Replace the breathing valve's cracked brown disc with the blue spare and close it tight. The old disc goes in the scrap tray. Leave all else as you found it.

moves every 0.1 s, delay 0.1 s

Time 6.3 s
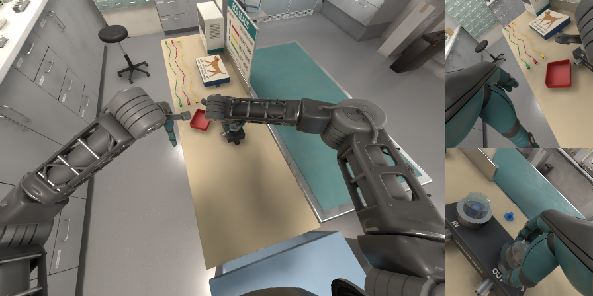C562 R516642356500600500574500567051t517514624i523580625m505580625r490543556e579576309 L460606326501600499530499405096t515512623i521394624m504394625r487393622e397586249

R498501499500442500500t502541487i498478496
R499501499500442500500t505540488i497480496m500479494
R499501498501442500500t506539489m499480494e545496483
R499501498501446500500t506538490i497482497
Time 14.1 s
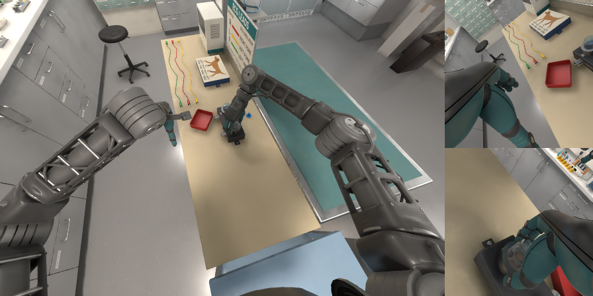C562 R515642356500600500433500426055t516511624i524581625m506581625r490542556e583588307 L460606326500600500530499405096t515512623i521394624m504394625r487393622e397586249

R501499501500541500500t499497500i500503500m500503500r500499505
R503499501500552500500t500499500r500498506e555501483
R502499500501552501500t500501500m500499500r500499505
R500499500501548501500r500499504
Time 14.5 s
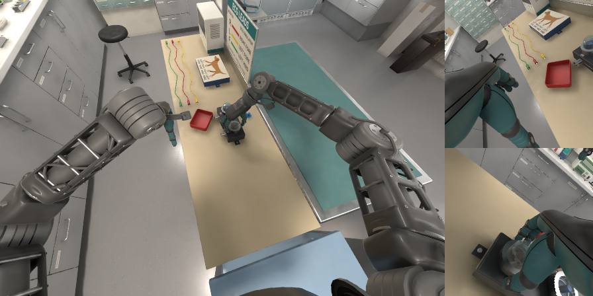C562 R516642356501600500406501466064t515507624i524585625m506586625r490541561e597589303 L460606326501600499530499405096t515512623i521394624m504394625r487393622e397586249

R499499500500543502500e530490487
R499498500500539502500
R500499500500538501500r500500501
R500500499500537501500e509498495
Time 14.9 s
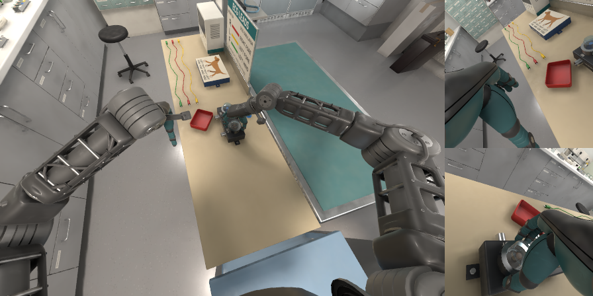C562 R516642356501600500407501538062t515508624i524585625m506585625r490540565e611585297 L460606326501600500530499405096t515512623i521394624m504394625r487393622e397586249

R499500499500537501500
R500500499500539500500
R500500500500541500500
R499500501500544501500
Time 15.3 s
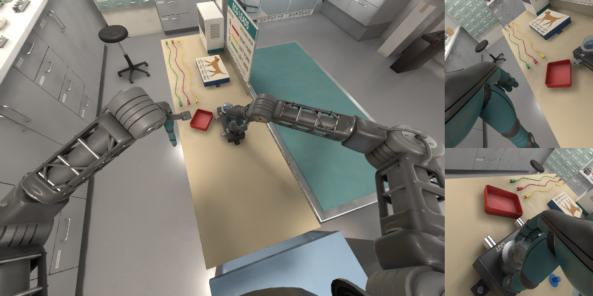C562 R516642355500600500443500582062t515508624i524585625m506585625r490540566e613585296 L460606326500600499530499405096t515512623i521394624m504394625r487393622e397586249

R499500501500549500500
R499500500500554500500e463508516
R499500500500556500500
R500500501499556500500
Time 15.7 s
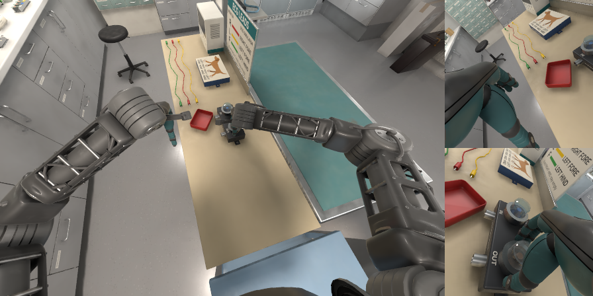C562 R516642356499600500503500600062t515508624i524585625m506585625r490540566e602589301 L460606326500600499530499405096t515512623i521394624m504394625r487393622e398586250

R501501500499556499500e449511511
R500501499499551499500t500505500i499494500m500495500e452504509
R499501499499531499500
Rt500505500m500495500
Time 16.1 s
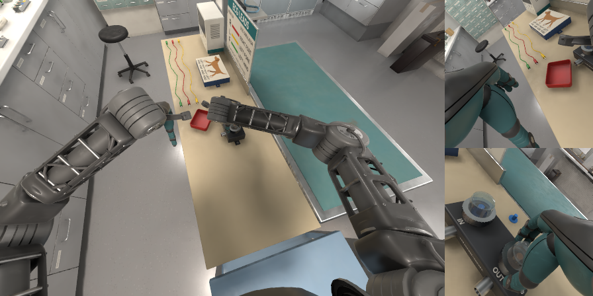C562 R516642356499600501574500567060t515509624i524584625m506584625r490540566e583593305 L459606326500600499530499405096t515512623i521394624m504394625r487393622e398586250

Rt499500500i500501500m500501500
R501500499500494499500t501518498i499492499m500492498r500500499
R500500499500474499500t502535492i499483498m500484496r500500497
R500500500500455500500t503545486i498476496m500478494e541488495
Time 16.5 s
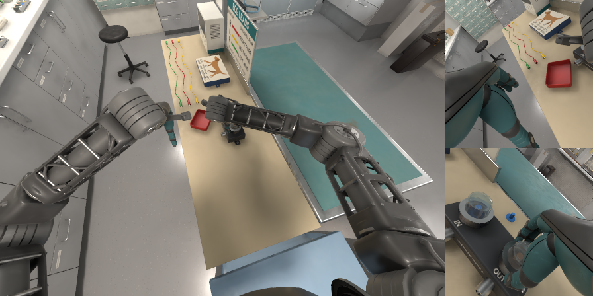C562 R516642356500600500578500563054t516512624i523581625m506582625r490540566e581593306 L459606326500600499530499405096t515512623i521394624m504394625r487393622e398586249

R501499500500446500500r500500497
R501499500500444500500t503544485i498475495m499477493r500500497
R501499500500444500500t503541487i498478495m499479494e545489485
R501499500500445500500t502533491i498482497m499483496r500500497
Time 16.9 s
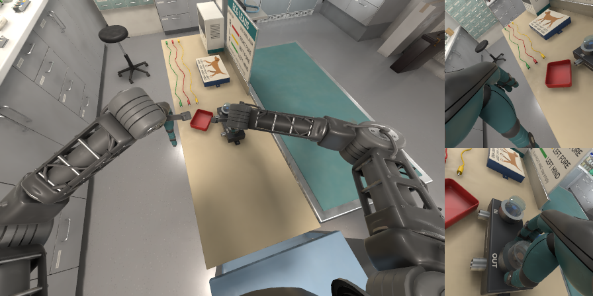C562 R516642356501600500516500599051t516514624i524580625m506580625r490540562e599588302 L459606326500600500530499405096t515512623i521394624m504394625r487393622e398586249

R501499500500450501500t501524495i499487498m500487497r500501497e530488487
R500499500500454501500t499518497i499490499m500490499
R500499500500458500500t499511498i500493499m501494499r500501497
R500500501500461500500t499508499i500494499m501495499e505494498
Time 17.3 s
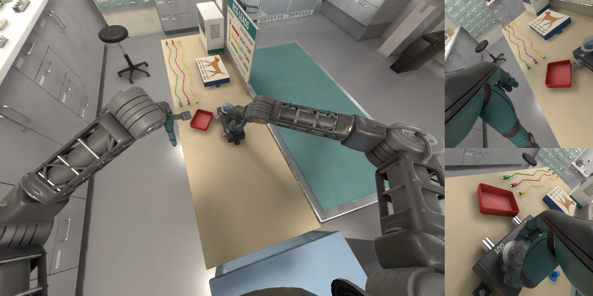C562 R516642355501600500437501578052t516514624i524580625m506581625r490541558e612584297 L460606326501600500530499405096t515512623i521394624m504394625r487393622e397586249

R501500501500464501500t499509499m500494499r500501498
R501499501500464501500t500518498i499490499m500490498r500501500
R501500501500464500500t501531494i498484498m499485497
R500500501500463500500t503543487i498477496m499478494
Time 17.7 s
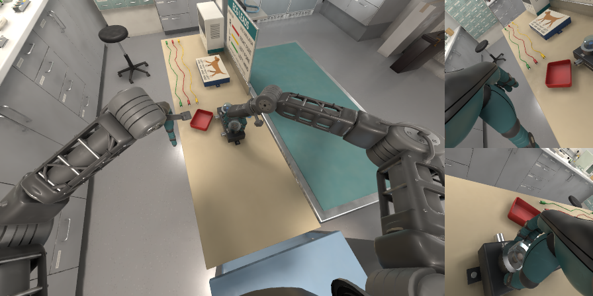C562 R516642356500600500406500533052t516513624i524580625m506581625r490542556e612583297 L459606326500600499530499405096t515512623i521394624m504394625r487393622e398586250

R500500501499459500500i498478496e474520509
R501500501499452499500t502540488i498479496m500480494r500501499
R500501501500447499500t502536490i498481496m500482495
R500501501500445499500t501531493i498484497m500485496
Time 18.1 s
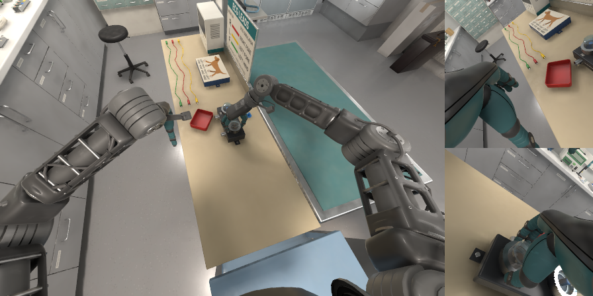C562 R516642356500600500405500469051t516514624i524579625m506580625r490543556e601589301 L459606326500600499530499405096t515512623i521394624m504394625r487393622e398586250

R500501500499454500500t500517497i499491499m500492498
R499501500499476499500t499502500i500499500m500499500r500499501
Rt499498500i500502500m500502500
R500501500500500499500t499497500i500504500m500504500
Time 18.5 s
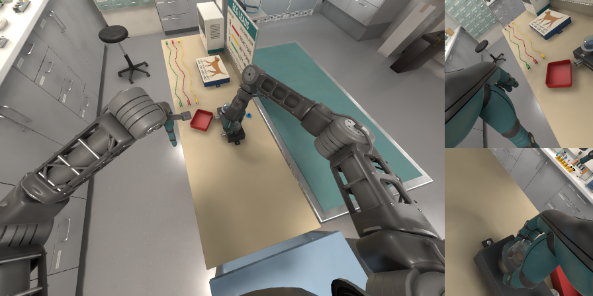C562 R515642356499600500433500426054t517512624i524580625m506581625r490543556e583589306 L459606326500600499530499405096t515512623i521394624m504394625r487393622e398586249

R500501500500511500500t499494500i500506500m500507500r500499502
R500501500500533500500t499495500i500505500r500499505e537503492
R502500500500548500500t499497500i500501500m500501500r500498506
R503499500500552500500t499501500m500498500r500499506
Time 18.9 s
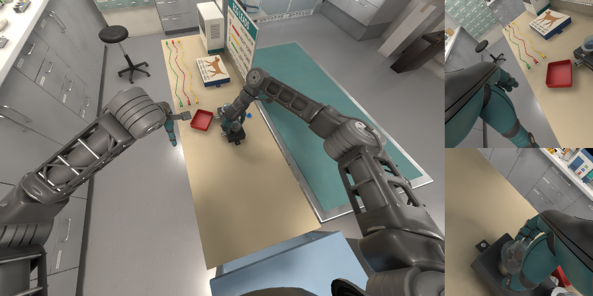C562 R515642356500600501413501450065t516507624i524586625m506587625r490541560e590589305 L459606326500600500530499405096t515512623i521394624m504394625r487393622e398586249

R500499499500550501500r500499504
R498499499500545502500r500500503e534491486
R499499499500541501500t500501500
R500498500500539501500t500501500
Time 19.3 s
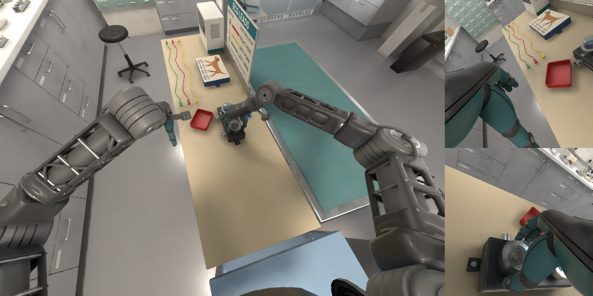C562 R516642356501600500402501519062t515508624i524585625m506585625r490540565e608588298 L459606326501600499530499405096t515512623i521394624m504394625r487393622e398586249

R499499500500538501500
R500500499500538501500e505503496
R500500499500539501500
R500501500500542501500
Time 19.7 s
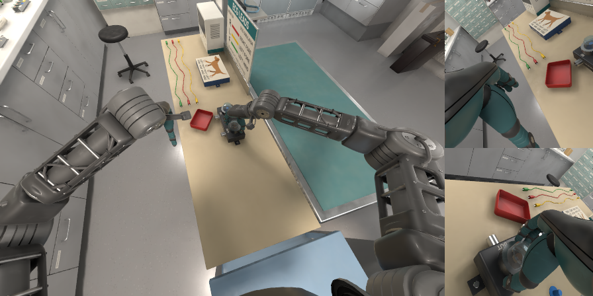C562 R516642355500600500428500569062t515508624i524585625m506585625r490540566e613586296 L459606326500600500530499405096t515512623i521394624m504394625r487393622e398586249

R499500501500545500500
R499500501500549500500e476506512
R499500501500553500500
R500500501500556500500
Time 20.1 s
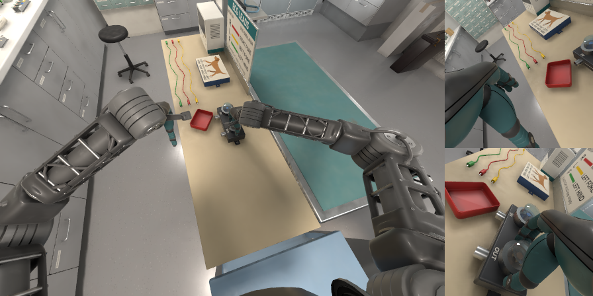C562 R516642356499600500489500599062t515508624i524585625m506585625r490540566e607589298 L459606326500600499530499405096t515512623i521394624m504394625r487393622e398586249

R500501500499556500500e450511515
R499501499499556499500
R500500499499554499500t500505500i499495500m500495500e449505510
R500501498499535499500
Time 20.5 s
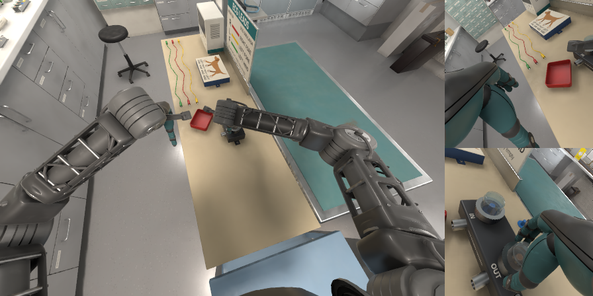C562 R516642356499600500566500575062t515508624i524585625m506585625r490540566e588594304 L460606326500600499530499405096t515512623i521394624m504394625r487393622e398586249

Ri500495500m500495500
R501500499499502499500t500499500i500499500m500499500
Rt501515498i499493499m500493498r500500499
Rt502533493i498485498m500486496r500500497
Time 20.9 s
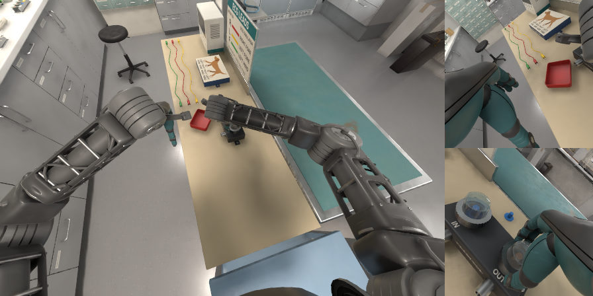C562 R516642356500600500580500560055t515511625i524581625m506581625r490540566e580595305 L460606326500600499530499405096t515512623i521394624m504394625r487393622e397586249

R500500500t504546486i498477496m500479494
R500500500500498500500r500500497
R500499501500479500500t504544485i498475495m499477493r500500497
R500499501500457500500t503540488i497478496m500479495e538489496
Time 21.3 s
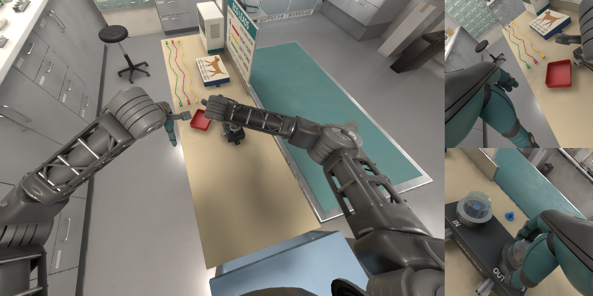C562 R516642356500600500577500564051t515515624i524580625m506580625r490540562e580595305 L459606326500600499530499405096t515512623i521394624m504394625r487393622e398586249

R500499501501447500500t503534491i498482497m500483496r500500497
R500499501501445500500t502526495i498486498m501487497r500501497
R500498501500444500500t501519497i499490499m500491498e548488485
R500499500500444500500t501514498i499493499m500493499r500501497
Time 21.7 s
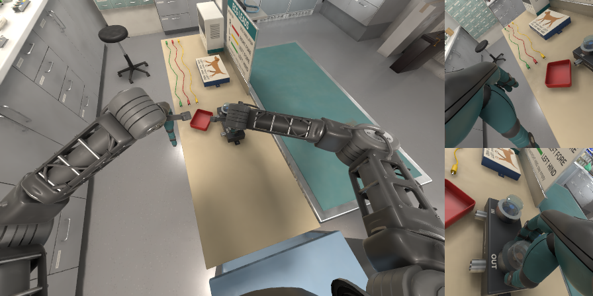C562 R516642356501600500510500599051t515514624i524580625m506580625r490541559e598591302 L460606326501600499530499405096t515512623i521394624m504394625r487393622e397586249

R499499500501448501500t500510499i499494500m500495499e532487487
R499499500500453501500r500501498
R500499500500457500500t500516498i499491499m501492498r500501500
R500499500500460501500t502527495i499486498m500487497
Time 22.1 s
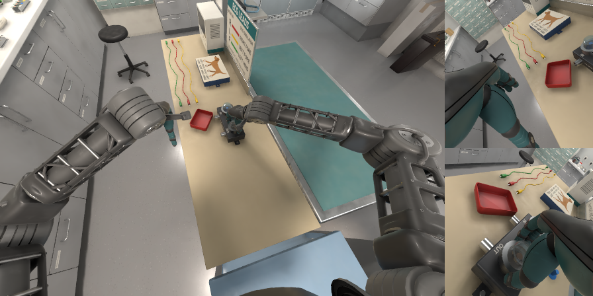C562 R516642356501600500440501580053t515513624i524580626m506580625r490542556e611585297 L460606326501600500530499405096t515512623i521394624m504394625r487393622e397586249

R500499500500463501500t503538490i498480496m500481495e500495501
R500499501500463501500
R500499501500462500500t503536490m500482495
R500499501500462500500t502533492i498482497m500484496r500501499
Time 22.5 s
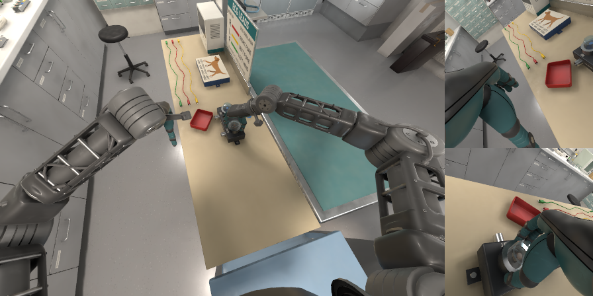C562 R516642356500600500406500535051t516514624i524580625m506579625r490543557e612584297 L460606326500600500530499405096t515512623i521394624m504394625r487393622e398586250

R500500501500458500500t501529494i498485498m500486497e474519509
R500500500500451499500t500523495i498487498m500489497
R500501500500446499500t499518497i499490499m501491498
R500501500500444500500t499514498i499492499m501493498
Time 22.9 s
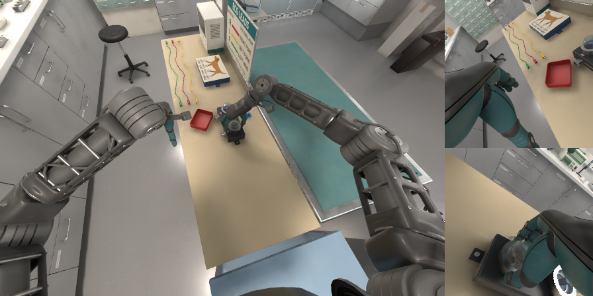C562 R516642356500600500405500469051t516514624i524580626m505580625r490543556e601590301 L460606326500600499530499405096t515512623i521394624m504394625r487393622e398586250

R500501500500455500500t500508499i499495499m500496499
R500501500500477499500t500501500i500499500m499499500
Rt500499500i500502500m499502500
Rt499497500i500504500m500504500
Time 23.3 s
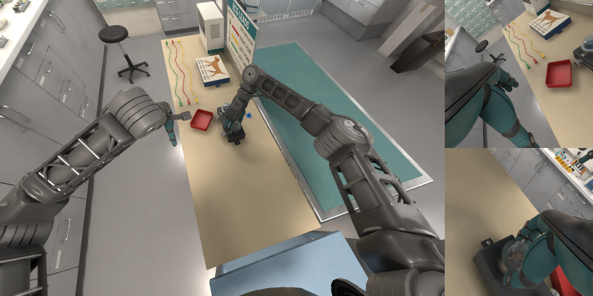C562 R515642356499600500433499426054t517512624i524581625m505580625r490543556e583589306 L459606326500600499530499405096t515512623i521394624m504394625r487393622e398586249

R501501500500510499500t499494500i500506500m500507500r500499502
R500500500500532499500t499495500m501505500r500498506
R501500500500549500500t499498500i500501500m501501500r500497506e553504485
R502499500500554501500t499501500r500498507
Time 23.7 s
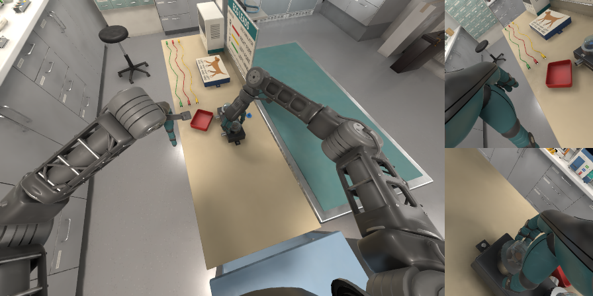C562 R515642356501600500413501450065t516506624i524587625m506586625r490542559e589591305 L459606326500600500530499405096t515512623i521394624m504394625r487393622e398586249

R501499500500552501500t500502500r500499505
R499499499500546501500t500502500
R499499499501541501500
R500500499501539501500r500500501
